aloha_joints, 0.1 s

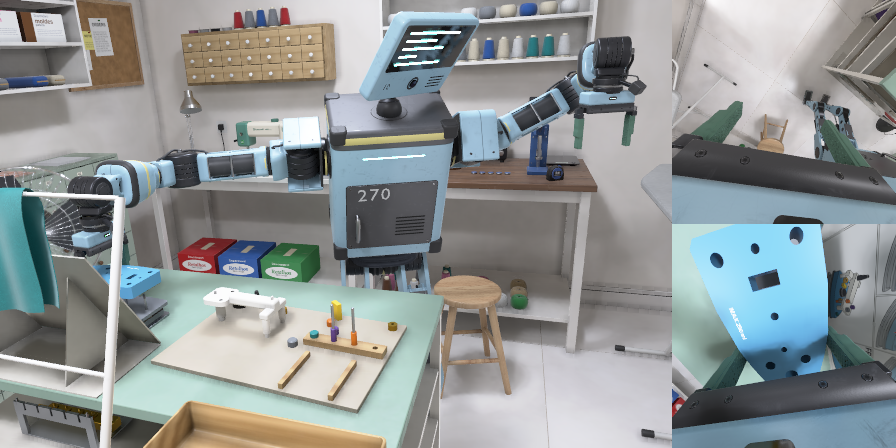R joints 82 88 -56 66 87 -93 -85, 361 -729 992, 0 0 -100, 89 -46 0, 104. L joints 40 113 9 107 120 -109 20, 315 484 1226, 0 0 -100, 0 -100 0, 110. Torso joints 449. Base. Camera 1521 -241 1460, -95 5 -31, 7 100 -5
[0.693, 1.966, 0.155, 1.861, 2.098, -1.894, 0.348, 1.00, 1.430, 1.542, -0.984, 1.160, 1.526, -1.628, -1.485, 0.94, 0.449, 0.000, 0.000, 0.000]

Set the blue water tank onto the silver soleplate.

[0.694, 1.965, 0.154, 1.861, 2.097, -1.895, 0.348, 1.00, 1.420, 1.536, -0.989, 1.147, 1.529, -1.610, -1.526, 0.85, 0.449, 0.000, 0.000, 0.000]
